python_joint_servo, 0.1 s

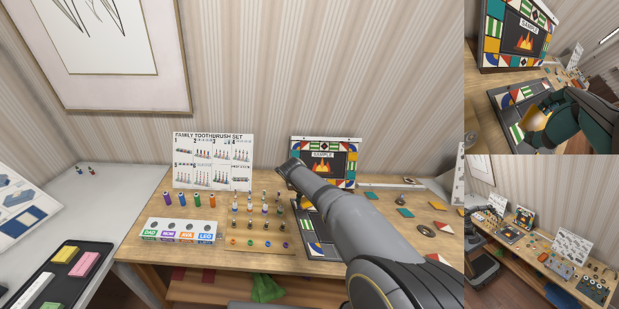R joints -40 -4 -37 113 -43 64 91, 433 -83 145, 1 -1 -100, 34 -94 1, 39, tips 13 14 104, 18 65 105, 3 66 105. Torso joints 364. Base. Camera 28 165 615, 83 6 -55, 7 -100 0
arm.servo_j([-0.705, -0.067, -0.643, 1.980, -0.750, 1.122, 1.594])
arm.gripper.move(0.039)
arm.move_thumb(0.013, 0.014, 0.104)
arm.move_index(0.018, 0.065, 0.105)
arm.move_middle(0.003, 0.066, 0.105)
torso.move(0.364)
base.move(0.000, 0.000, 0.000)

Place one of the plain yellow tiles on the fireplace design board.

arm.servo_j([-0.663, -0.118, -0.640, 2.126, -0.801, 1.161, 1.802])
arm.gripper.move(0.024)
arm.move_thumb(0.014, 0.032, 0.101)
arm.move_index(0.017, 0.051, 0.102)
arm.move_middle(0.003, 0.060, 0.104)
